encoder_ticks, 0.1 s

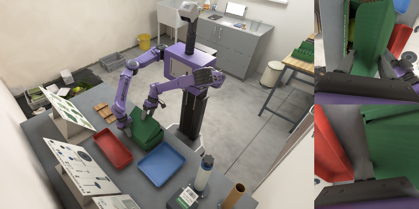R joints 90 5 67 48 -37 -73 -38, 620 15 66, -1 34 -94, -100 -4 0, 0. L joints 127 14 51 116 -79 -64 29, 476 30 142, 45 2 -89, 89 3 45, 62. Torso joints 786. Base. Camera 986 694 1066, -48 -53 -70, -73 68 -1
3071,2108,2816,2597,1632,1221,1611,0,3491,2205,2633,3363,1146,1324,2383,62,786,0,0,2048

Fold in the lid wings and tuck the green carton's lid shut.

3068,2104,2817,2587,1636,1215,1609,0,3467,2187,2613,3373,1082,1334,2439,58,785,0,0,2048
